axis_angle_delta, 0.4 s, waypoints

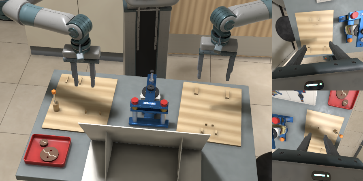R 549 -307 170, 0 1 -100, -17 -99 0, 51. L 570 180 194, 0 0 -100, -18 -98 0, 96. Base. Camera 1819 -236 1342, -72 7 -69, 8 100 1

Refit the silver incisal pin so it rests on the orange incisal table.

right position: -2.0 -12.0 -2.5; rotation: -0.91 0.37 -0.18 0.4
left position: 0.0 -0.1 0.0; rotation: 0.97 0.06 0.24 0.1
base: 0.0 0.0 0.0
